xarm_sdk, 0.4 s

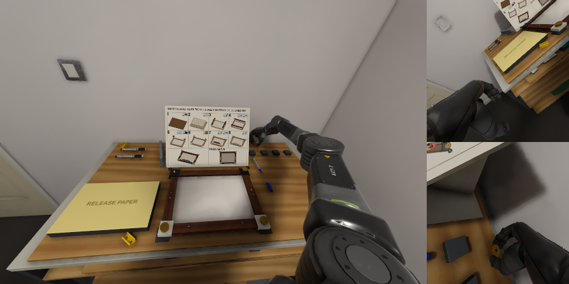R 508 -739 38, 4 -21 -98, 100 4 3, 21, tips 15 30 124, 24 66 125, 7 66 125, -10 40 58, -21 40 52. L 421 348 136, 0 0 -100, -79 61 0, 51, tips 15 -13 124, 24 -80 126, 6 -80 126, -10 -40 66, -21 -39 60. Base. Head -38 30. Camera 115 -57 534, 63 -53 -57, -61 -79 6
right.set_servo_cartesian([508.3, -739.2, 38.4, 178.2, 12.1, 91.6])
right.set_gripper_position(186)
right.move_thumb(15.5, 29.9, 123.6)
right.move_index(23.5, 66.3, 125.2)
right.move_middle(6.6, 65.6, 124.9)
right.move_ring(-9.6, 40.1, 57.9)
right.move_little(-21.2, 40.0, 52.4)
left.set_servo_cartesian([421.5, 348.3, 135.6, 180.0, 0.0, -127.5])
left.set_gripper_position(455)
left.move_thumb(14.9, -13.3, 124.0)
left.move_index(23.7, -79.5, 125.6)
left.move_middle(6.2, -79.6, 125.6)
left.move_ring(-10.2, -40.4, 65.6)
left.move_little(-21.2, -39.2, 59.7)
base.move(0.0, 0.0, 0.0)
head.move(-38.1, 30.0)

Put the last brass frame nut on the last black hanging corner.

right.set_servo_cartesian([486.3, -721.4, 102.9, 178.3, 12.1, 96.1])
right.set_gripper_position(55)
right.move_thumb(15.9, 38.6, 121.2)
right.move_index(22.8, 62.9, 124.3)
right.move_middle(5.7, 59.7, 122.9)
right.move_ring(-10.5, 41.7, 56.1)
right.move_little(-21.2, 40.8, 51.0)
left.set_servo_cartesian([421.3, 348.5, 135.7, 180.1, 0.1, -127.5])
left.move_thumb(14.8, -13.3, 124.0)
left.move_index(23.7, -78.9, 125.6)
left.move_middle(6.1, -78.9, 125.6)
left.move_ring(-10.3, -40.5, 65.3)
left.move_little(-20.8, -39.3, 59.8)
base.move(0.1, 0.0, 0.0)
head.move(-37.9, 30.0)
